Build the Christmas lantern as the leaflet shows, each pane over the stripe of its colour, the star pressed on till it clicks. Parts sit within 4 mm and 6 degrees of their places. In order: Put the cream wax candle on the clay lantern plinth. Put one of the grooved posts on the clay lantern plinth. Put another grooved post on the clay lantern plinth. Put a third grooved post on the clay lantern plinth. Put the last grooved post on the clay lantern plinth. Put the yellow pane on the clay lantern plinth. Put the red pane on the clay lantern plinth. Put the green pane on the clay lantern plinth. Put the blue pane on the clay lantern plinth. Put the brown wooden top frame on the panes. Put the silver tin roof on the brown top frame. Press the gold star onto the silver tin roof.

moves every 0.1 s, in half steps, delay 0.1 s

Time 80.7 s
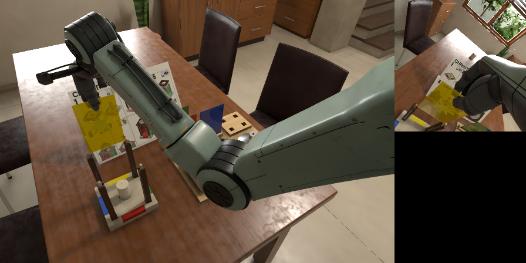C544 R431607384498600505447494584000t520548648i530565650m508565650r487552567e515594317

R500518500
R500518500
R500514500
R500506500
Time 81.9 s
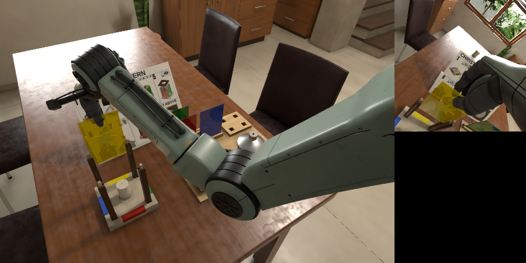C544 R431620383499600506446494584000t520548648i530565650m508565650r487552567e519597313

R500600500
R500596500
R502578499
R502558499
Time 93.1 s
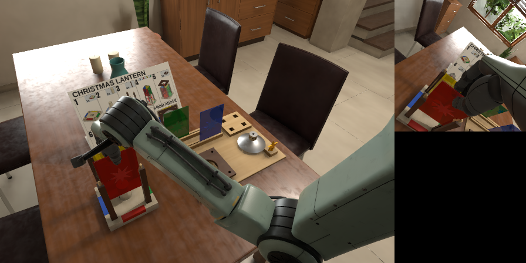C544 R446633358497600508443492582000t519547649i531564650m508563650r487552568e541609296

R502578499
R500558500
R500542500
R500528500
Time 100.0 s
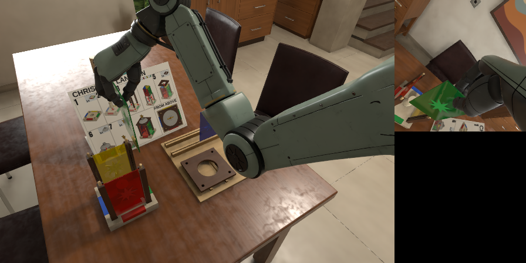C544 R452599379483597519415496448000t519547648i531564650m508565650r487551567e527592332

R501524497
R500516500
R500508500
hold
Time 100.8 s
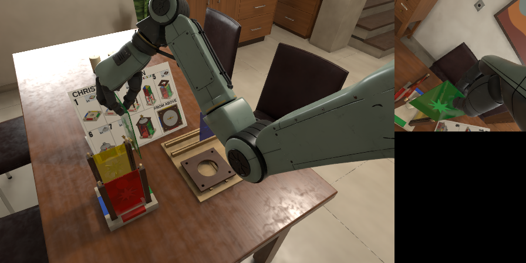C544 R452604378483597517416495445000t519547648i531564650m508565650r487551567e529594331

R499500498498502501500
R501500497496504502500
R501500497496504502500
hold
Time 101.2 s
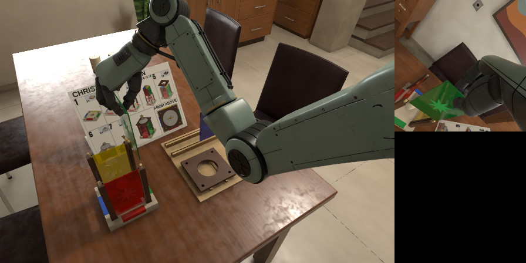C544 R451604378483597516416494447000t519547648i531564650m508565650r487551567e529594331

R500500500499502503500t501513496
R500502500
R502510499
R502516499
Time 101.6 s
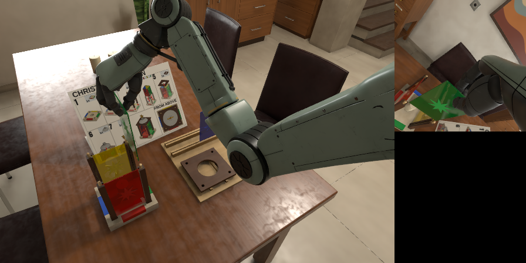C544 R451604377482597516415492448000t519547648i531564650m508565650r487551567e530594330

R500518500
R500518500
hold
hold
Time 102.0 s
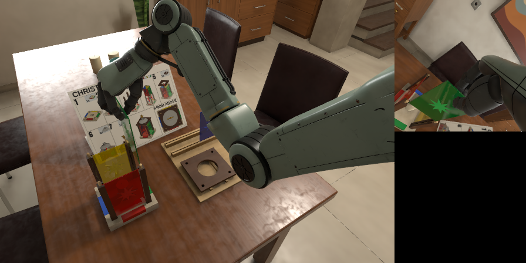C544 R451608377482597516415492448000t519547648i531564650m508565650r487551567e531596329

R500500500
hold
hold
R502502499
R502508499
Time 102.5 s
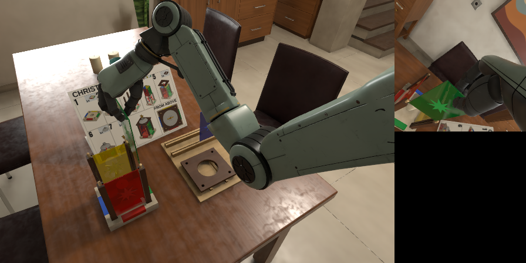C544 R451609377482597516415492448000t519547648i531564650m508565650r487551567e531596329

R500512500
R500516500
R502516499
R502514499
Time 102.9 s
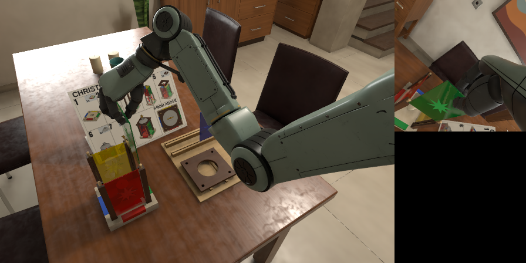C544 R451612377482597516415492448000t519547648i531564650m508565650r487551567e531596328

R500506500500502500500
hold
R500498500500500500500
hold
R500502500
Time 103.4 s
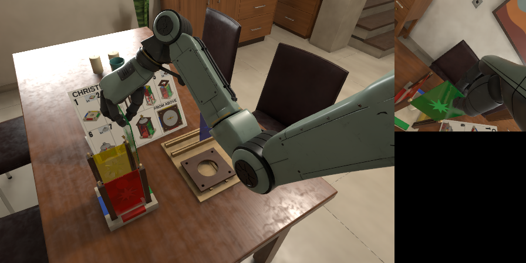C544 R451613377482597516415492449000t519547648i531564650m508565650r487551567e532597327

R501516502
R503532501498500501500
R503548501
R501560502498500501500
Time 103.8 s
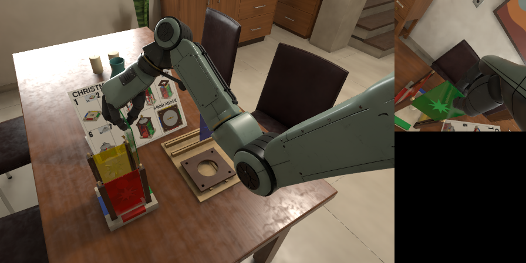C544 R452618378481597515415491449000t519547648i531564650m508565650r487551567e533598326

R503578501
R503594501
R502600499
R500594500
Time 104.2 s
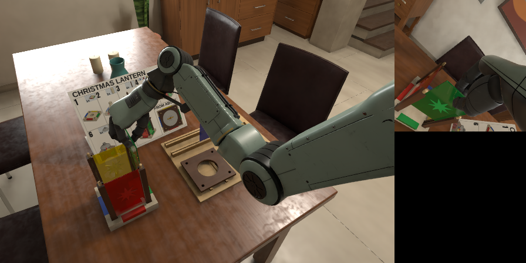C544 R452637378482597514415491449000t519547648i531564650m508565650r487551567e536600323

R499578498
R501558497
R502540499
R502528499
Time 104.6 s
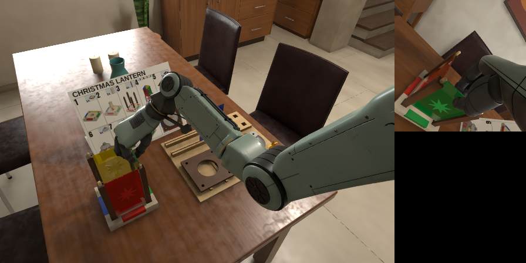C544 R452653378482597514415491449000t519547648i531564650m508565650r487551567e537601321

R500514500
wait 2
Rt501507498i499496499m500497499
R500500500t501500500i500499500m500499500
Rt500499500i500501500m500501500
R500500500
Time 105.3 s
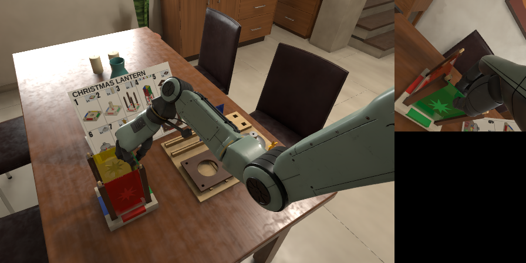C544 R452655378481597514415491449000t519546649i531565651m508565650r487551567e537601321

R500498500t500500499i500501500m500501500
R500492500t500499500i500502500m500501500
R500478500t500495500i500505500m500505500r500500501
R501464502t500493500i500507499m500506499r500498506
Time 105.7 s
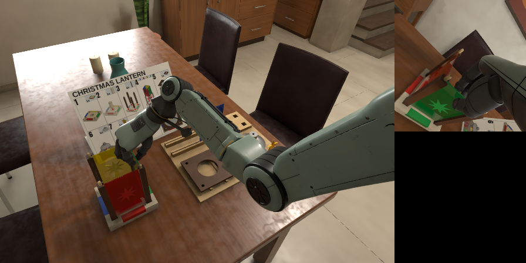C544 R452654378481597514415491449003t519545648i531567651m508567650r487551567e537602321

R504446504500504500500t500495500m500505500
R513438513498510501500t501500500i500501500m500501500r500499507
R537454538496524500500t500499500i500502500m500502500r500499506
R557476561492540497500m500502500r500499505
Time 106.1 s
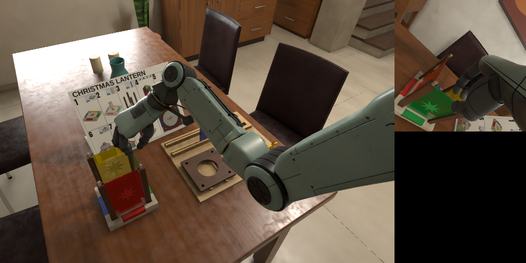C544 R454642380482597515412490454013t519540648i531572650m508572650r487549575e538602321

R572494578490552498500r500499503
R580504585490556498500r500500502
R583510586490558498500
R583510586492558497500
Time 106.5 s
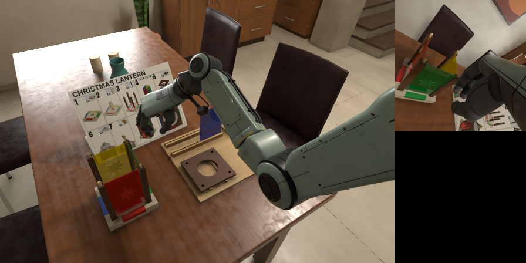C544 R470641398488599513401489492017t519538648i531574650m508574650r487548579e544603322

R583508586492558497500
R581508587492560497500
R582510589492560497500
R582510589492558497500
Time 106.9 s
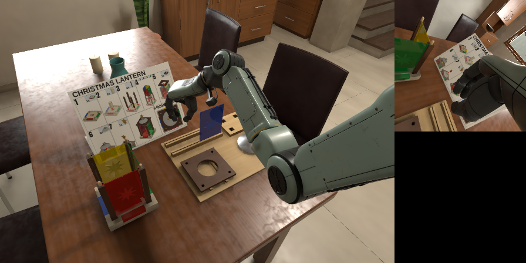C544 R489643416495599508407492537017t519538648i531574650m508574650r487548580e549603325

R584508588492558497500
R583508586494558496500
R576510581494554496500
R567514572494548496500
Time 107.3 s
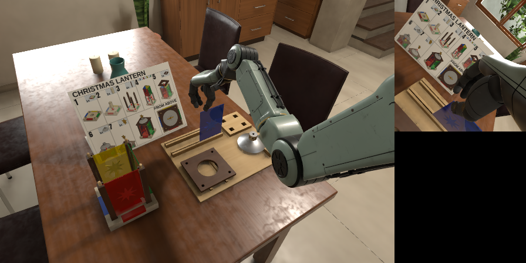C544 R507645435498600503432497573017t519538648i531574650m508574650r487548580e552600331

R544520547496532497500
R521524523501514497500
R506518508
R500506500502502499500
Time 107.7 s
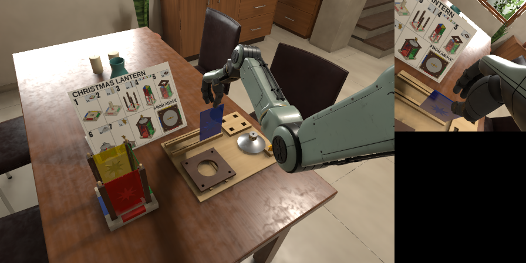C544 R515650444500600500448500585017t519538648i531574650m508574650r487548580e553597337

R499500498
hold
R500502500
R500514500
R501526497
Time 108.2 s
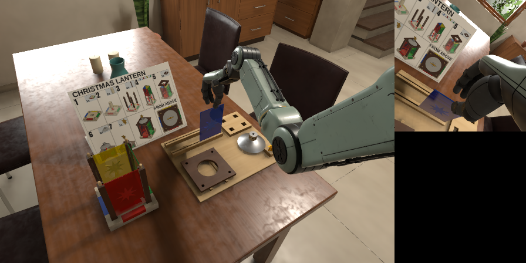C544 R515650444500600500448500586017t519538648i531574650m508574650r487548580e553597337

R501532497
R502534499t500501500i500499500m500499500
R500528500t500504500i500496500m500495500
R500522500
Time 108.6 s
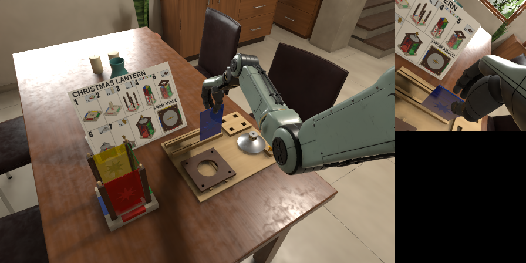C544 R515657444500600500448500586016t519539648i531574650m508574650r487548580e553597337

Rt500504500i500496500m500495500
Rt500503500i500496500m500495500
Rt500503500i500496500m500495500
Rt500503500i500495500m500495500
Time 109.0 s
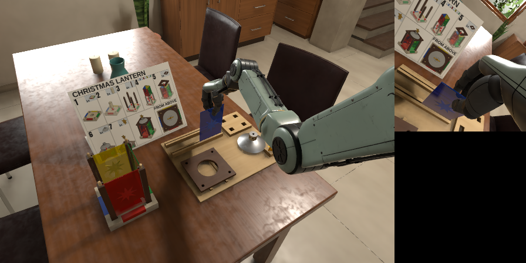C544 R515660444500600500448500586007t519543648i531569650m508569650r487548580e553597337

R500500500t500504500i500495500m500496500
Rt501500500i500500499m500499500
R500498500t501506498i499499499m499498498r500500499
R500494500t501512496i499497498m499495497r500500496
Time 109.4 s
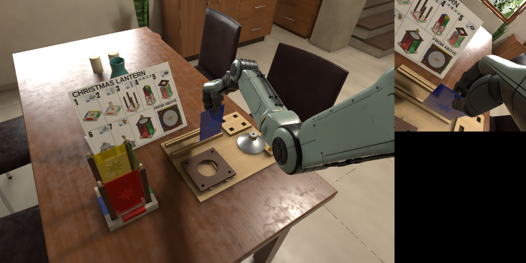C544 R515659444500600500448500586001t519544649i531564650m508564650r487548580e553597337

R500478500t501515495i499494498m499493496
R498458496500498500500t501513496r500500496
R486434485500492500500i499494498m500492497r500500497
R467418470500484500500r500500497
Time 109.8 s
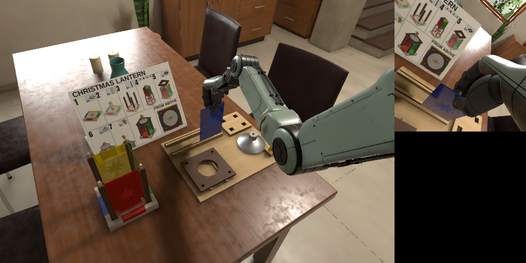C544 R515655444500600500448499585000t519547648i531564649m508564650r487549575e553597336

R443422448500472500500r500501497
R423434431498462501500t501513495m499493496r500501497
R413440425499456503500
R412442423499454503500r500501497
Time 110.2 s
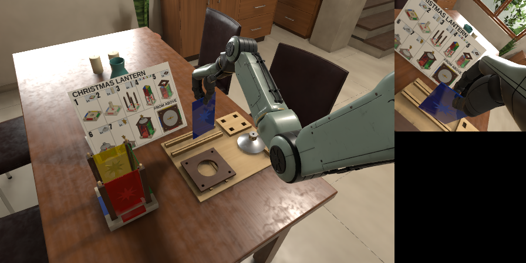C544 R504638433499600501432499574000t520547648i531564649m509563650r487549571e551599333

R413444420497454504500
R413444420497456504500
R411442421499456503500i498494498m499494497r500502498
R411442421499454503500
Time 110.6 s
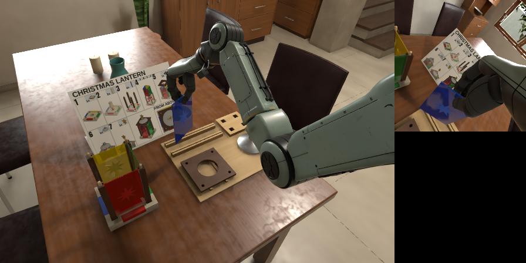C544 R485626416497600502412497547000t520547648i531564649m508563650r487550569e546599331

R411442421497454504500
R411442421497456504500
R411442421499456503500
R411442421499454503500
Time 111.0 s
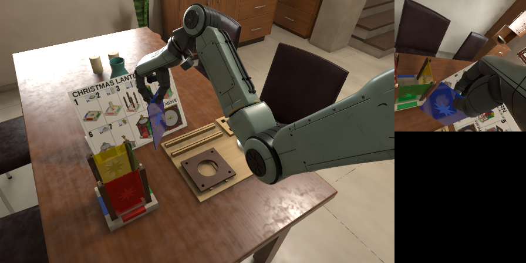C544 R466613399496600501401495515000t519547648i530564650m508563650r487552567e537596332

R411442421497454504500
R414442422497456504500
R414442422499456503500
R411448421499456503500
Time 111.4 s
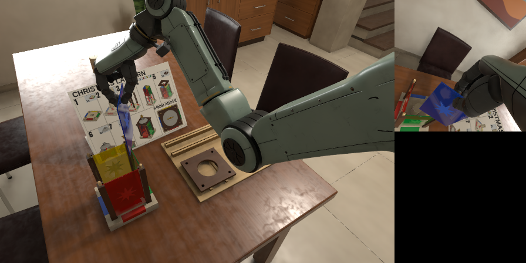C544 R447601382494600499402494482000t519547648i530564650m508563650r487552567e525590335

R416466426499458503500
R429492435499464503500
R453522456499476503500
R476542479499488503500
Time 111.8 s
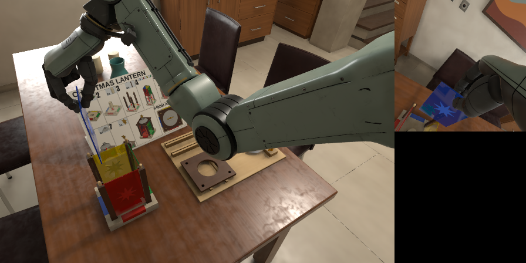C544 R429594365494600498412493452000t519547648i530564650m508563650r487552567e511582335

R492542493
R502532499
R503518501500500500500
R500506500t500512496i499493497
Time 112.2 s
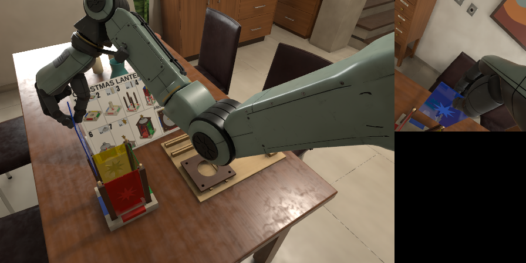C544 R426602363493600497415492448000t519547648i530564650m508563650r487552567e511583332

R499502498
R500502500
hold
hold
